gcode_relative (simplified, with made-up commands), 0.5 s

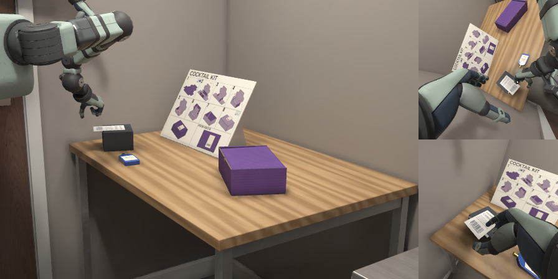R 484 48 901, 21 50 -84, 93 -38 0, 28, tips 13 11 105, 12 67 105, 5 36 62, -9 34 55. L 511 89 1180, -22 19 -96, -63 72 29, 81, tips 13 8 104, 18 -87 105, 3 -88 105, -10 -88 102. Base. Camera -888 -1366 1307, 81 53 -25, 55 -84 1

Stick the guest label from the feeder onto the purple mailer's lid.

T1 G91 G1 X-11.4 Y22.8 Z-10.7 A15.3 B4.2 C-12.9 S19.5
T1 M100 (thumb) 0.1 2.4 -0.3
T1 M100 (index) 0.3 -2.6 -0.1
T1 M100 (middle) 1.0 0.0 0.1
T1 M100 (ring) 0.0 0.0 1.1
